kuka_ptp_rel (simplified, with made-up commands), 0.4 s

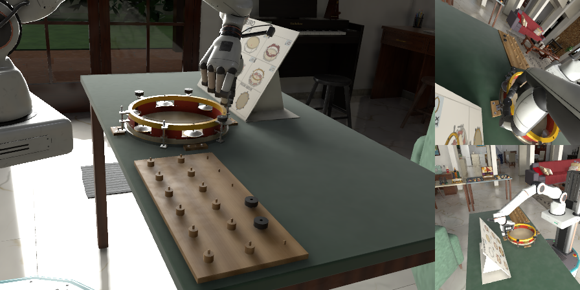R joints -4 57 58 -59 120 111, 670 -45 56, 0 -1 -100, -81 -58 0, 8, tips 24 45 154, 25 86 156, 9 64 89, -15 61 79, -31 60 72. Torso joints 489. Base. Camera -146 -936 426, 61 69 -38, 76 -64 6

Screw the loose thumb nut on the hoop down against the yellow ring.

PTP_REL {A1 -1.23, A2 -2.86, A3 5.35, A4 -0.50, A5 -6.68, A6 -2.36}
GRIP(9.6)
SET_thumb({thumb_x -2.2, thumb_y -9.2, thumb_z 2.8})
SET_index({index_x -1.1, index_y 9.1, index_z 3.5})
SET_ring({ring_x 0.4, ring_y -1.5, ring_z 0.4})
